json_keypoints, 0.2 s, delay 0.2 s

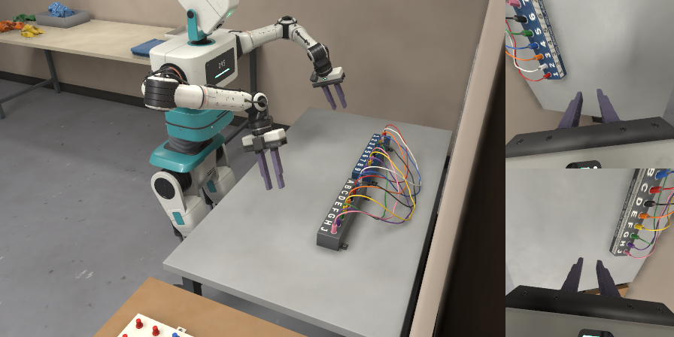R 486 -289 151, 36 -23 -90, 93 3 36, 33. L 486 376 152, 34 25 -91, -94 3 -34, 36. Base. Camera 958 -1354 923, -39 76 -52, 90 44 -2
{"right": {"points": [443.2, -260.5, 259.8, 461.7, -289.6, 141.9, 510.7, -287.8, 160.8]}, "left": {"points": [445.8, 345.1, 260.9, 460.4, 376.5, 142.7, 512.6, 374.6, 161.7]}, "base": [0.0, 0.0, 0.000]}

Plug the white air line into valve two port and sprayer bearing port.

{"right": {"points": [422.8, -295.1, 264.7, 435.5, -344.8, 152.6, 488.0, -328.3, 165.5]}, "left": {"points": [423.5, 344.1, 265.6, 435.3, 394.6, 153.8, 487.6, 378.6, 166.1]}, "base": [-0.1, 0.0, 0.000]}
